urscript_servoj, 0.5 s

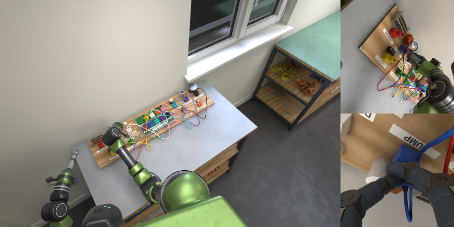R joints -8 26 87 143 70 69, 738 -185 865, 42 7 -90, -56 81 -20, 0, tips 0 -1 141, 12 -4 141, -12 19 148. L joints -7 -2 136 38 -50 144, 564 69 1027, 69 -37 -62, 45 -47 76, 126, tips 0 75 145, 12 -74 147, -12 -74 147. Torso joints 537. Base. Camera -49 -93 1995, 51 -33 -79, -56 -83 -2
servoj([-0.1458, 0.4518, 1.5120, 2.5043, 1.2211, 1.2100]) # right
rq_move(255) # right
set_thumb([0.000, -0.001, 0.141]) # right
set_index([0.012, -0.004, 0.141]) # right
set_middle([-0.012, 0.019, 0.148]) # right
servoj([-0.1247, -0.0306, 2.3700, 0.6688, -0.8732, 2.5202]) # left
rq_move(0) # left
set_thumb([0.000, 0.075, 0.145]) # left
set_index([0.012, -0.074, 0.147]) # left
set_middle([-0.012, -0.074, 0.147]) # left
set_torso([0.537])
set_base([0.000, 0.000, 0.0000])

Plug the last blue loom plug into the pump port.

servoj([-0.1483, 0.4619, 1.5084, 2.5024, 1.2288, 1.2076]) # right
set_thumb([0.000, 0.014, 0.133]) # right
set_index([0.012, -0.010, 0.138]) # right
set_middle([-0.012, -0.006, 0.138]) # right
servoj([-0.1251, -0.0314, 2.3722, 0.6680, -0.8737, 2.5210]) # left
set_middle([-0.012, -0.075, 0.147]) # left
set_base([0.000, 0.000, 0.0002])
